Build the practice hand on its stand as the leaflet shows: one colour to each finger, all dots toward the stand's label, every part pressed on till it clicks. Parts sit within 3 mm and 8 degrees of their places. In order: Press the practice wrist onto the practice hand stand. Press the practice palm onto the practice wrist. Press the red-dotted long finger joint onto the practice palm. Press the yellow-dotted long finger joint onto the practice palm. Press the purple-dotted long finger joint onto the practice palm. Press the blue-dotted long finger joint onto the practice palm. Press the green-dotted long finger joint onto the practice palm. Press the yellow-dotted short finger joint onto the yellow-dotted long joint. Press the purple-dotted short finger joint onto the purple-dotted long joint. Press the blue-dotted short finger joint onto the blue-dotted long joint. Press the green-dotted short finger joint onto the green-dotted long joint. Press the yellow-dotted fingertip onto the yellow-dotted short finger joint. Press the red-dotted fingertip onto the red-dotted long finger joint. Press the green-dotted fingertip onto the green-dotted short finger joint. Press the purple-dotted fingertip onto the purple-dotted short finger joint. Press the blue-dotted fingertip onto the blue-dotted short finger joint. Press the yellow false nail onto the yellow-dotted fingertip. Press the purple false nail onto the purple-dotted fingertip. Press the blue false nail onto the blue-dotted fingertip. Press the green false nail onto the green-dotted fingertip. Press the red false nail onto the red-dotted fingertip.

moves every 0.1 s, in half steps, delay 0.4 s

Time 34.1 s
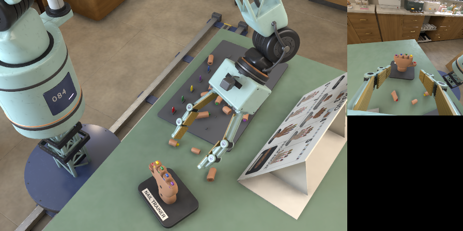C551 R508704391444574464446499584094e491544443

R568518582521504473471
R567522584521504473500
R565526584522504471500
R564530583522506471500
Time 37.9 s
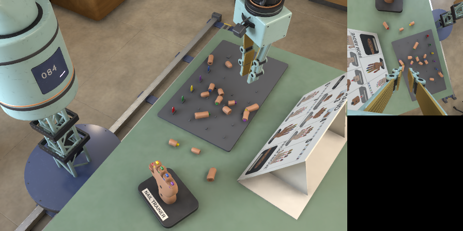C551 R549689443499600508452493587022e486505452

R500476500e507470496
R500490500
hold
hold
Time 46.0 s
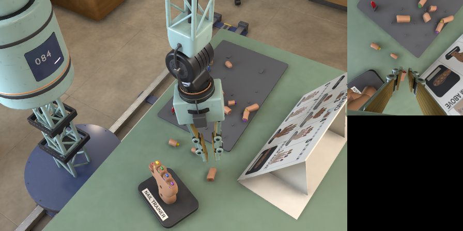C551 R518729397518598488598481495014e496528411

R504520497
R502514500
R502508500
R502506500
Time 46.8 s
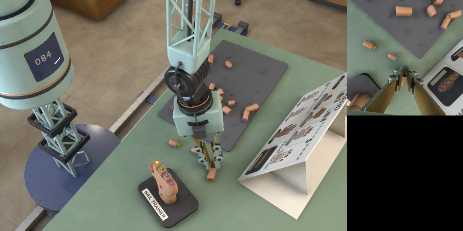C551 R519737396520597488598480495014e499536408

hold
hold
hold
hold
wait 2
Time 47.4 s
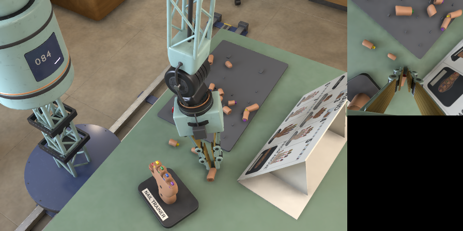C551 R519737396520597488598480495007e499536408

hold
R500494500500500498500
R500486500500502498500
R498478500499508494500
R498476502496516489500
R498480502490522484500
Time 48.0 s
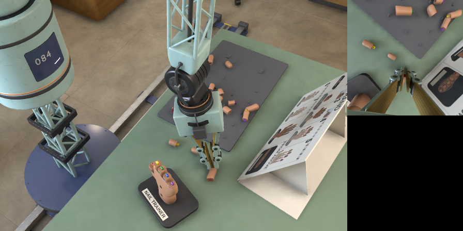C551 R519736396520597488598479495006e499536408

R498484500486528481500
R496488499483530479500
R493488497483530479500
R491486498481530479500
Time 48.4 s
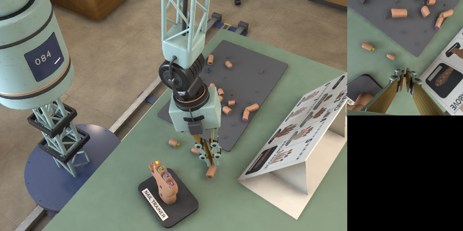C551 R519732396526595484595472486006e498533410

R489484498481532479500
R487482499481532477500
R487482499479530478500
R487482499479530478500
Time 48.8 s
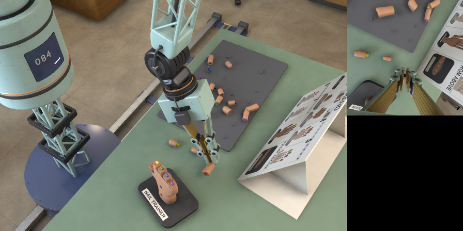C551 R518729396534588468585457470006e503537415

R485480499479532478500
R484480499479532478500
R484478499479532478500
R482478500479532478500
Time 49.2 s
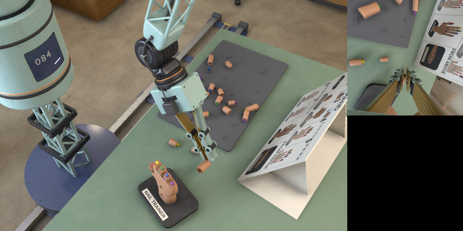C551 R515725396539579452569441459006e511544424

R482476500479530476500
R480476500479530476500
R482474500479530476500
R480476500479530476500
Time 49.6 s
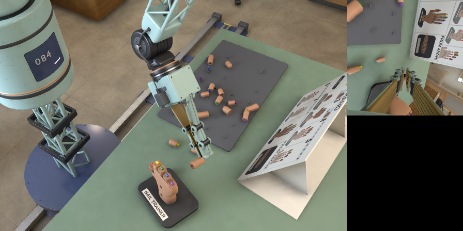C551 R512720395538566436549426453006e519553437

R480474500478528474500
R478474501478528474500
R478474501478528474500
R478474501478528474500
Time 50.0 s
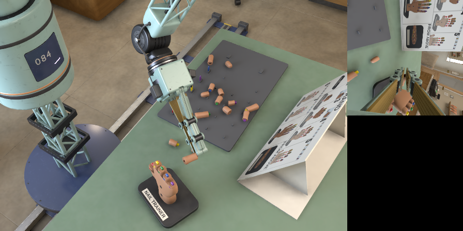C551 R508715395535552422526415455006e526563452

R477474499478528474500
R477474499480528474500
R476476501480526474500
R476476501480526474500
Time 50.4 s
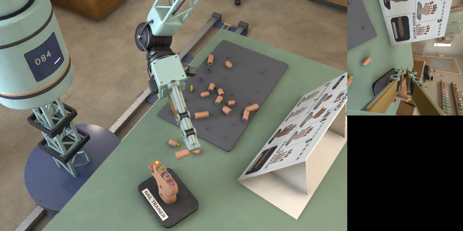C551 R503709395528536411501407463006e530572465

R475478499482526471500
R477480497482526471500
R475480497482526473500
R475482497482526473500
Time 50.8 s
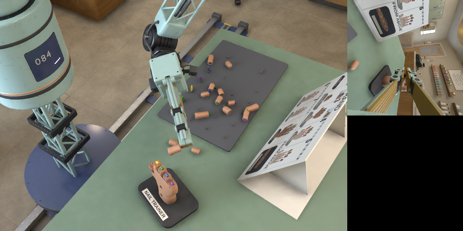C551 R498704395516520403478405477006e532579474

R477484497484526473500
R478484494484526473500
R478484492484526475500
R480488492484526475500
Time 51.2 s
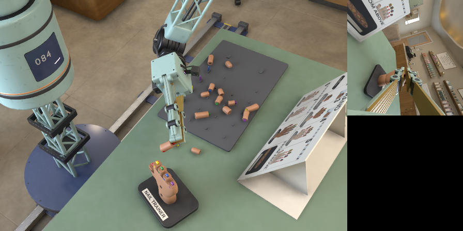C551 R493699394501507400456410494006e533583477

R482490492484526475500
R481490490484526473500
R481490490484524473500
R484490491484524475500
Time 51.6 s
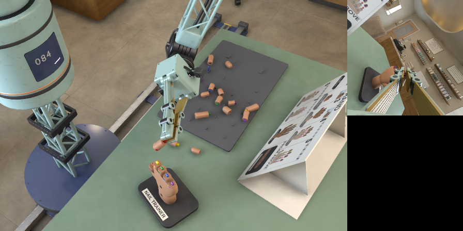C551 R489696393483497402440421512006e533584475

R486492491484524475500
R488494490484526475500
R488496492482524475500
R490496492482524475500
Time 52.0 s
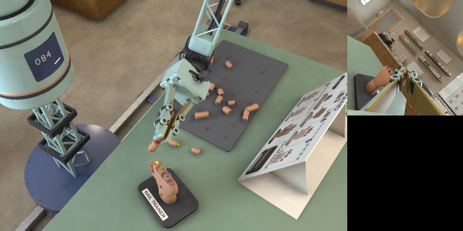C551 R485694391464492407430436532006e532584468

R490496492482524475500
R491498494484524473500
R493498495484524473500
R493498495484524475500
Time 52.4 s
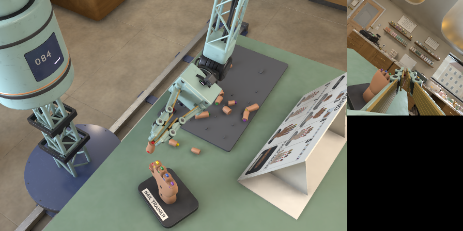C551 R483693390446490416428455552006e531584460

R495500495484524475500
R495504497484524475500
R498510498485524477500
R500534498488518482500
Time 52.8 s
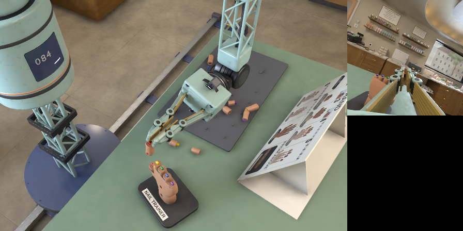C551 R481693389431493428431476569006e529581451

R500556500494512489500
R498552500497504495500
R498532500
R498514500
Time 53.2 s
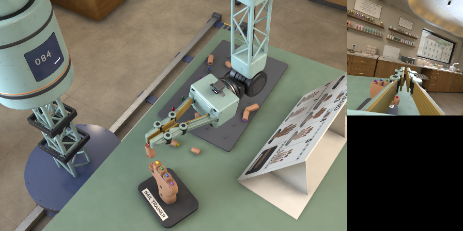C551 R481696388419499441441494581006e528581443

R500508500
hold
hold
hold
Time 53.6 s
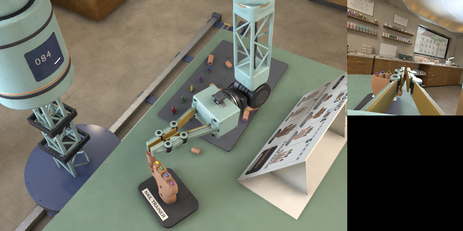C551 R480703388418499443443497582006e528588442

hold
hold
R500502500498500500500
R500502500498500498500
R500502500498500498500
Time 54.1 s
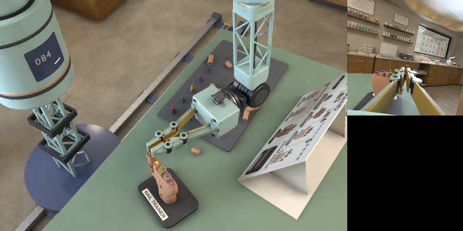C551 R480704388418500443443497582006e528588442

hold
R500504500
R500508500
R500512500
R500512500
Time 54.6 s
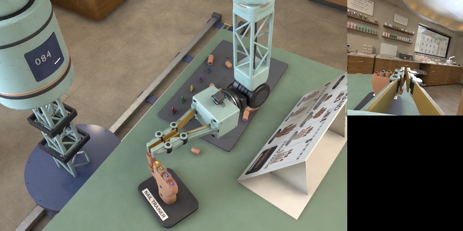C551 R480704388418500443443498582006e528588442

R500514500
R500516500
R500518498
R500516498
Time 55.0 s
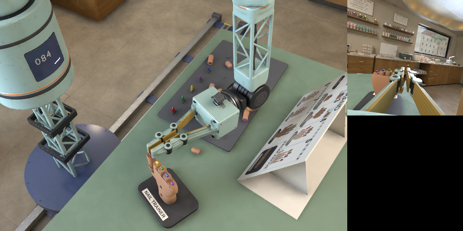C551 R481706388418499443443498582006e528591442

R500500500500500500500
R502498500502500498500
hold
hold
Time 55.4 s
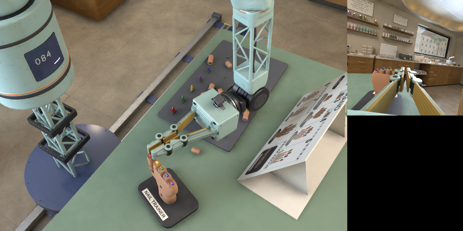C551 R480707388418498443443498582007e529593442

hold
hold
R502500500502500500510
R502500500502500498508
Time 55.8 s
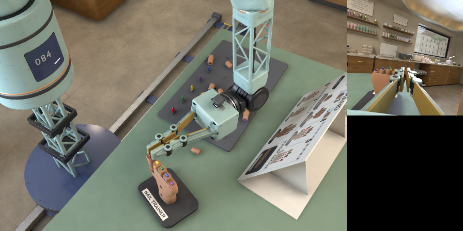C551 R480707388418499443443498582006e529592442

hold
hold
hold
hold
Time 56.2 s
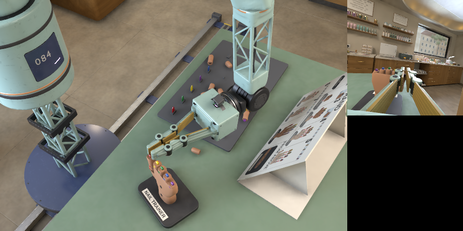C551 R480707388418499443443498582010e528591442

R505494503
R509488506
R517480511502498498500
R519478514502496491500
R517484515505494483500
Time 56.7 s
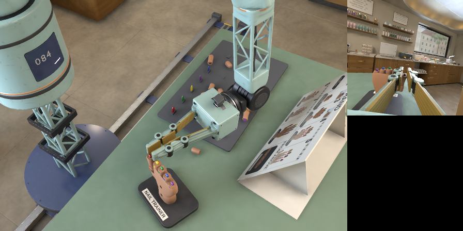C551 R481707388418500443443498582015e528591442

R513492514507490474500
R511502512509490467500
R512506516511488463500
R516510517513488463500
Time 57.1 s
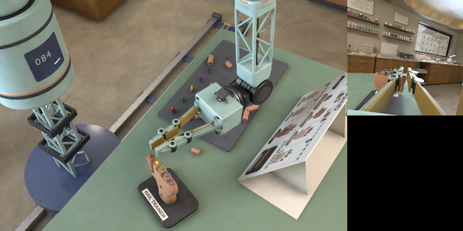C551 R484703391419504441441500581015e529582446

R519512521515488462500
R521514524515490462500
R522516528513490463519
R525516530513488463500
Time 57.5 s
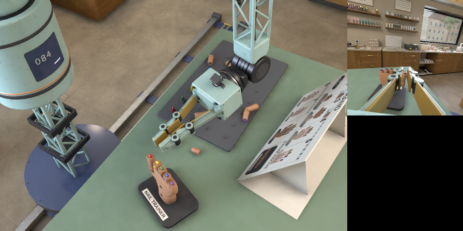C551 R486704393428524435435509575015e526565453

R527518531515488462500
R532518534516488462500
R534518536517488464500
R539518539517490464500
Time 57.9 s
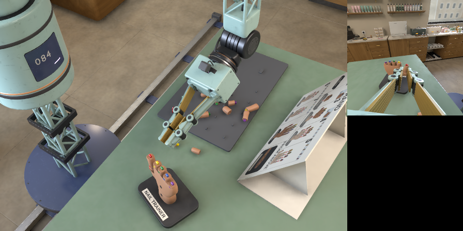C551 R491707399443546432432521570015e523549459

R542518542519490463500
R548518545521492465500
R553516546524492466500
R557516547526494468500
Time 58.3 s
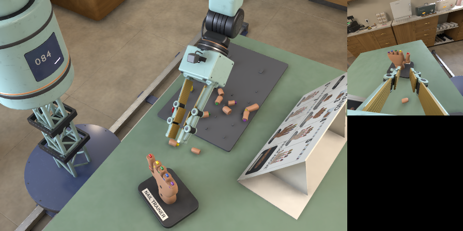C551 R497711406464564432432532566034e519538465

R561516548528494468500
R567514547530496469500
R571510548533496471500
R576506549535498472500
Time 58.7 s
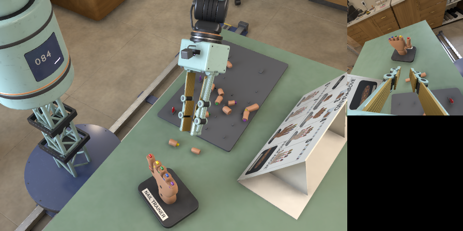C551 R508715415485578440437539567034e515529467

R578506551538498476500
R579504547539500480500
R578500541537500482500
R571498536534500487500
